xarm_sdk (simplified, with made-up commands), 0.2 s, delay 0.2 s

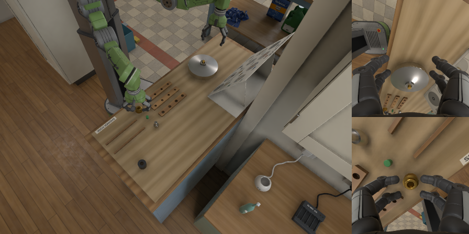R 359 -404 912, 0 0 -100, -91 -42 0, 39, tips 19 -28 130, 18 27 131, -18 27 131, -18 -27 130. L 558 138 995, 0 -14 -99, 100 0 0, 91, tips 18 54 147, 18 -53 147, -18 -54 147, -18 54 146. Base. Camera 747 -858 1835, -18 46 -87, 92 40 2
right.set_servo_cartesian([359.0, -403.8, 912.4, -179.8, 0.0, -64.9])
right.set_gripper_position(261)
right.move_thumb(18.6, -27.7, 130.2)
right.move_index(18.4, 27.1, 131.2)
right.move_middle(-18.4, 27.2, 130.6)
right.move_ring(-18.4, -27.1, 130.3)
left.set_servo_cartesian([558.3, 138.2, 995.0, -179.9, 8.2, 90.0])
left.set_gripper_position(615)
left.move_thumb(18.5, 53.7, 146.8)
left.move_index(18.4, -53.5, 146.8)
left.move_middle(-18.4, -53.5, 146.7)
left.move_ring(-18.4, 53.6, 146.4)
base.move(0.0, 0.0, 0.0)

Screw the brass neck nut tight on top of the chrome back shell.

right.set_servo_cartesian([357.8, -403.2, 893.3, -179.8, -0.1, -64.9])
right.set_gripper_position(170)
right.move_thumb(18.6, -21.2, 130.2)
right.move_index(18.4, 19.9, 130.4)
right.move_middle(-18.4, 20.5, 130.6)
right.move_ring(-18.4, -20.7, 130.3)
left.set_servo_cartesian([557.4, 118.3, 979.9, -179.8, 13.6, 90.1])
left.set_gripper_position(435)
left.move_thumb(18.5, 39.6, 146.9)
left.move_index(18.4, -39.7, 146.8)
left.move_middle(-18.4, -39.4, 146.7)
left.move_ring(-18.4, 38.9, 146.4)
base.move(-0.1, 0.1, 0.0)
